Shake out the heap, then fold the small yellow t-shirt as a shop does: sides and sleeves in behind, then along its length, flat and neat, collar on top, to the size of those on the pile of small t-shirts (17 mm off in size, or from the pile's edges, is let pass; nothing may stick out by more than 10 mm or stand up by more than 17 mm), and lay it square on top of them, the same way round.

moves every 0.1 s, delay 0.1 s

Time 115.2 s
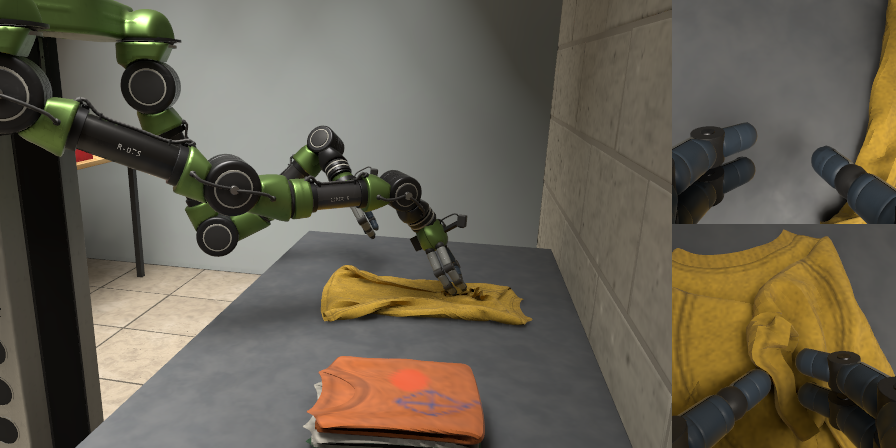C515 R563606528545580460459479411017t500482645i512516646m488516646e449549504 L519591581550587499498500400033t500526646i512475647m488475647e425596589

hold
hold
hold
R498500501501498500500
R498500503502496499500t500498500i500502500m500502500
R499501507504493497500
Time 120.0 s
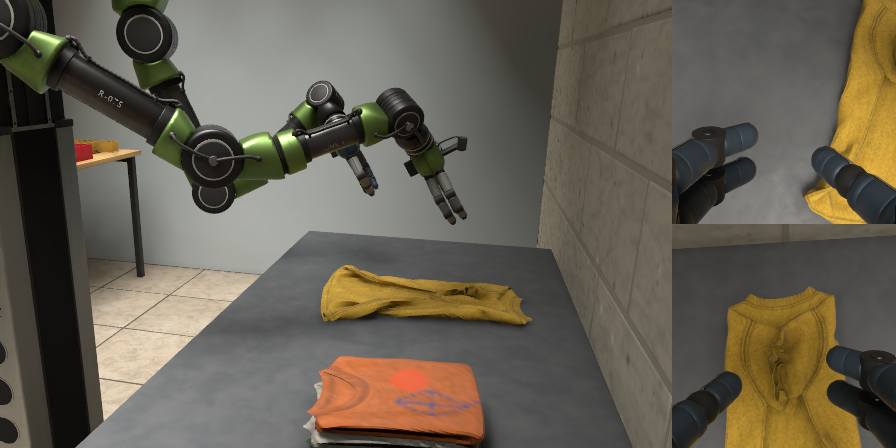C515 R557566526550586491482500402051t500465646i512534647m488533647e444536493 L518566579549587498496500400032t500525646i512476647m488476647e423569588

R454516479501495506500t500504499i500497499m500497499 L485518489501506504500
R453518479500494507500t500501500i500498500m500498500 L485519489501506504500i500501500m500501500
R453519480500494507500t500502500i500498500m500498500 L486521489500506505500
R453520481500494507500i500498500 L487522489500507505500t500499500
R453521482501495507500t500503500i500498500m500498500 L488522489500507505500
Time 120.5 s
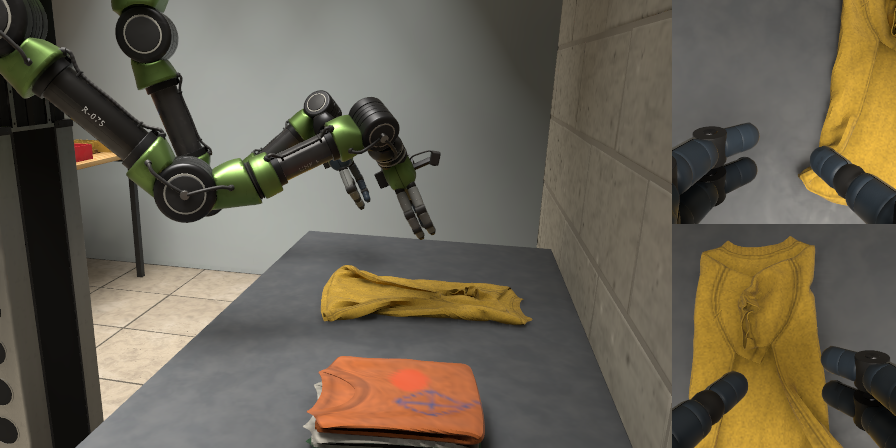C515 R540573519544590495489499401044t500469645i512530646m488530646e433549488 L512573576544590495488501401031t500525646i512477647m488477646e419571587

R453522482501495507500t500501500i500498500m500498500 L488523489501507504500
R453523484500495507500t500503500i500498500m500498500 L489523490501507504500
R454524485500494507500t500502500i500497500m500497500 L490524490502507504500
R455525487498494508500t500502500i500498500m500498500 L491524490503508505500
R455526488497494508500t500506499i500495499m500495499 L491526490505509505500
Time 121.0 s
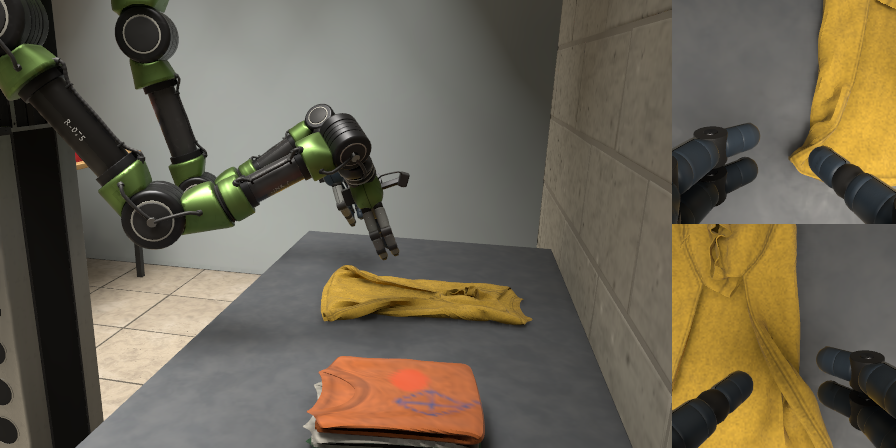C515 R522581513536593498497500400037t500473645i512527646m488527646e421559483 L508582572538592492479501402030t500524646i512477647m488477646e415572586

R455527489496494508500t500501500i500499500m500499500 L492526490506510506500
R456529490496494508500t500505499i500496499m500496499 L492527491507511506500
R459528491496494507500t500500501i500500501m500500501 L494525491506510505500
R464526493496494507500t500504500i500497500m500497500 L495523492506510505500
R471521495497495505500t500499501i500500501m500500501 L496519494505508504500
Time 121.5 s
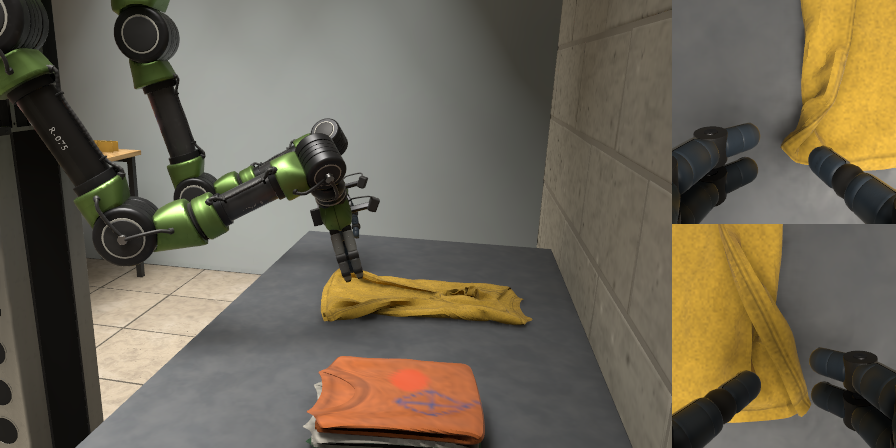C515 R505592509527596497505495400029t500477645i512524646m488523646e410566481 L505593568530595495466506406030t500524646i512477647m488477646e415572584

R478516496497497504500t500504499i500496499m500496499 L497515495504506503500
R485510498498498503500t500498500i500499500m500500501
hold
Rt500497501i500501501 L498501499
hold
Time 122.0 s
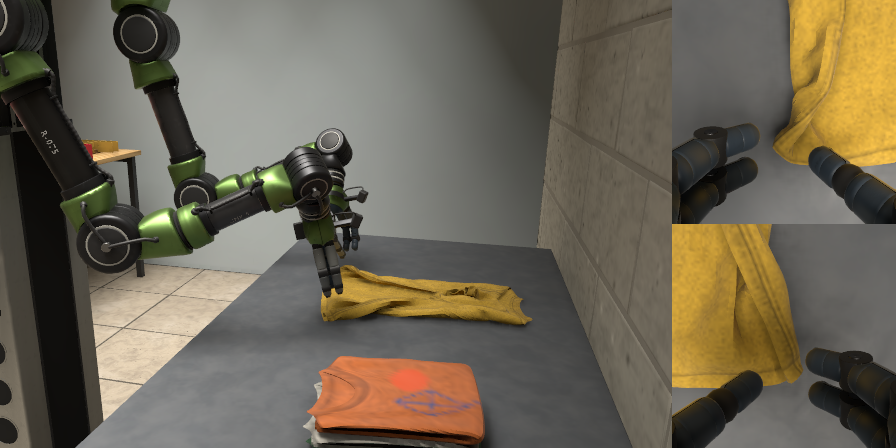C515 R497599507522597494510492401027t500478645i512522646m488522647e405568480 L504599567526597497458509409030t500524646i512477647m488477646e415572583

Rm500500499
hold
hold
hold
R500500500
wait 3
R499501500 L499501500i500501500
R499504499t500501500i500499500 L499503500t500499500
R499507499m500499501 L499507500m500501500
